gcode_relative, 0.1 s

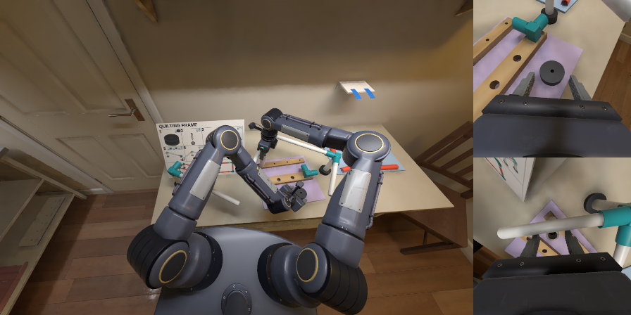R 546 -77 134, 0 0 -100, 92 -40 0, 51. L 381 -255 48, 50 -58 -64, -76 -65 0, 71. Base. Camera 46 7 774, 58 7 -81, 11 -99 0

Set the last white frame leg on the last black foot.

T1 G91 G1 X-0.4 Y-0.1 Z-10.9
T2 G91 G1 X4.0 Y-5.2 Z-5.6
